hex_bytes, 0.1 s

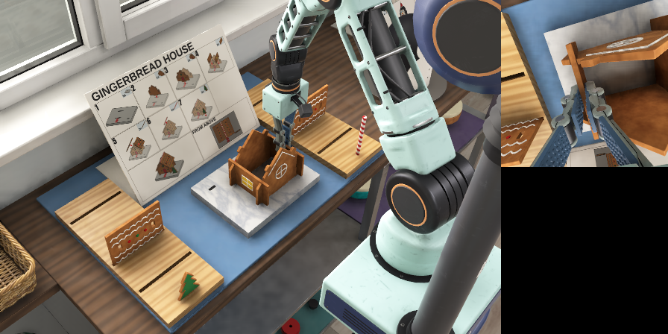R 85 949 1019, 1 100 0, -70 1 -72, 6. Base. Camera 1052, 0 71 70, 100 0 0

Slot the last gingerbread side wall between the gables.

8007FF823800800800FFF800800800
